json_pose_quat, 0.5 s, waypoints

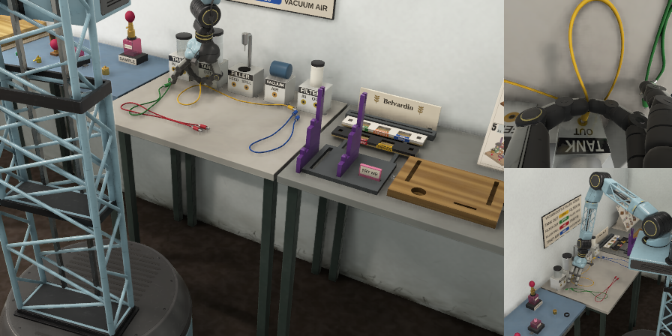R 609 -129 34, 17 14 -98, -1 99 14, 0, tips 0 -11 158, 30 94 176, 0 9 161, -30 95 176. Camera -1152 -865 830, 82 25 -52, 31 -95 3
{"arm": {"position": [0.609, -0.129, 0.034], "rotation": [0.085, -0.001, 0.994, 0.070], "gripper": 0.000, "thumb": [0.000, -0.011, 0.158], "index": [0.030, 0.094, 0.176], "middle": [0.000, 0.009, 0.161], "ring": [-0.030, 0.095, 0.176]}}

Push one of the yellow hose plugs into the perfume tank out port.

{"arm": {"position": [0.627, -0.134, 0.035], "rotation": [0.084, 0.002, 0.994, 0.068], "thumb": [0.000, 0.005, 0.147], "middle": [0.000, -0.020, 0.140], "ring": [-0.030, 0.094, 0.176]}}
